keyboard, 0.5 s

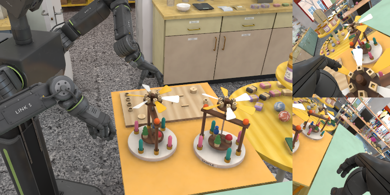R -140 575 649, 0 100 0, 100 0 -9, 30, tips 12 18 104, 20 61 105, 6 60 105, -8 34 55, -18 33 50. L 14 608 1002, 0 100 -9, -94 -3 -34, 81, tips 13 11 103, 20 -89 104, 5 -89 105, -8 -33 55, -18 -33 50. Base. Camera 909, 0 56 83, 100 1 0

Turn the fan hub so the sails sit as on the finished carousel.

L> d2 r2 s11 i1 e24 l1
